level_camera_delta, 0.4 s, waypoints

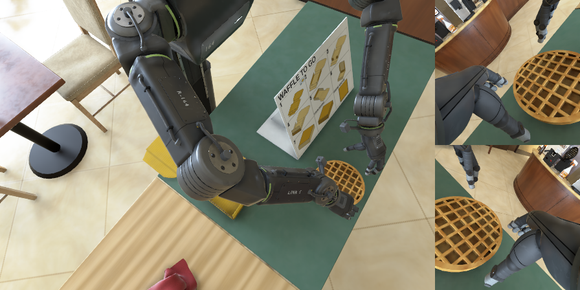R 292 726 134, 6 99 13, 92 0 -39, 81, tips 13 -10 103, 17 89 104, 3 89 105, -11 90 102, -24 88 86. L 394 727 257, -12 99 -8, -54 0 84, 81, tips 12 11 103, 17 -86 105, 4 -90 105, -11 -90 102, -23 -85 87. Base. Camera 826, -8 91 41, 100 8 0

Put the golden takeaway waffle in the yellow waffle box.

R518529484500500500499t500500500i501500500m500500500r500500500l500500500 L518530484500500500500t500500500i500497499m500499500r500500500l500497499 B500500500
